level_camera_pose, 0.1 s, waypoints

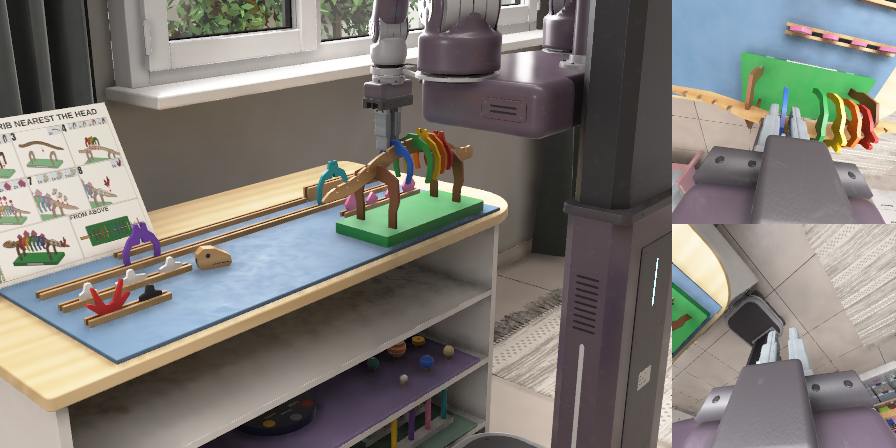R 559 272 1791, 0 100 0, 95 0 31, 16. L 97 363 1605, -1 100 0, 70 1 72, 16. Base. Camera 1280, -1 31 95, 100 2 0
R640568698500600500595500531016 L524591651499600500570501572016 B500500500

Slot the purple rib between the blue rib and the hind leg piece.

L523585651501600499570500572016
